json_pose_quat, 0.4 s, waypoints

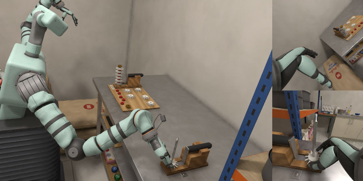R 592 -605 42, 61 -17 -78, -27 -96 0, 28, tips 12 12 104, 13 67 105, 5 37 62. L 330 453 374, 0 0 -100, -100 0 0, 81, tips 13 10 103, 18 -89 104, 3 -89 105. Base. Camera 175 -1086 619, 39 82 -43, 92 -38 11
{"right": {"position": [0.592, -0.605, 0.042], "rotation": [0.044, 0.934, -0.128, 0.331], "gripper": 0.028, "thumb": [0.012, 0.012, 0.104], "index": [0.013, 0.067, 0.105], "middle": [0.005, 0.037, 0.062]}, "left": {"position": [0.330, 0.453, 0.374], "rotation": [0.001, 0.707, -0.707, 0.000], "gripper": 0.081, "thumb": [0.013, 0.010, 0.103], "index": [0.018, -0.089, 0.104], "middle": [0.003, -0.089, 0.105]}, "base": [0.000, 0.000, 0.000]}

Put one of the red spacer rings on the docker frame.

{"right": {"position": [0.552, -0.564, 0.076], "rotation": [0.039, 0.936, -0.108, 0.332], "gripper": 0.023, "thumb": [0.012, 0.016, 0.104], "index": [0.013, 0.063, 0.105], "middle": [0.005, 0.037, 0.063]}, "base": [0.000, 0.000, 0.001]}
